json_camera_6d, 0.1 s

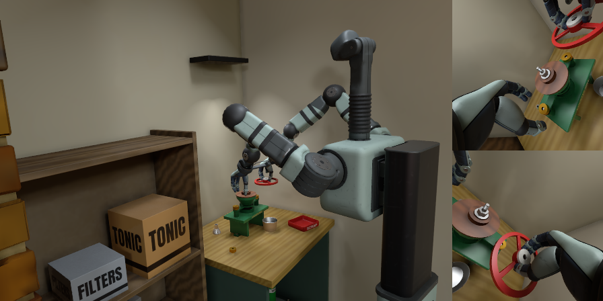R 189 134 1533, 6 98 18, -66 -10 74, 24, tips 12 22 104, 20 59 105, 6 57 105, -9 36 47. L 63 174 1395, 3 98 18, 54 13 -83, 52, tips 12 -7 104, 20 -71 105, 6 -72 105, -8 -34 55. Base. Camera 639, -5 -98 -18
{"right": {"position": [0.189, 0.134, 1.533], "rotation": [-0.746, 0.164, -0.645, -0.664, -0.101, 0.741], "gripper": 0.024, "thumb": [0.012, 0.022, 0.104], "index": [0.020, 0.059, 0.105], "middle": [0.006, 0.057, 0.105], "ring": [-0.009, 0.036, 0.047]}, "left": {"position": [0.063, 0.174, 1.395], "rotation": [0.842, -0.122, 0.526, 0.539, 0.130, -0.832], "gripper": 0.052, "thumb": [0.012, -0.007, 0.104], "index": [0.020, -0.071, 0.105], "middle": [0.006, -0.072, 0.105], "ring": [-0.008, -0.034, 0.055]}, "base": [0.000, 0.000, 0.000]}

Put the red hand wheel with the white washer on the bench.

{"right": {"position": [0.217, 0.167, 1.556], "rotation": [-0.746, 0.165, -0.645, -0.663, -0.101, 0.742], "gripper": 0.009, "thumb": [0.016, 0.053, 0.091], "index": [0.018, 0.043, 0.101], "middle": [0.005, 0.042, 0.098], "ring": [-0.009, 0.036, 0.047]}, "left": {"position": [0.075, 0.142, 1.429], "rotation": [0.842, -0.121, 0.525, 0.538, 0.132, -0.832], "gripper": 0.052, "thumb": [0.012, -0.007, 0.104], "index": [0.020, -0.071, 0.105], "middle": [0.006, -0.071, 0.105], "ring": [-0.008, -0.034, 0.055]}, "base": [0.000, 0.000, 0.000]}
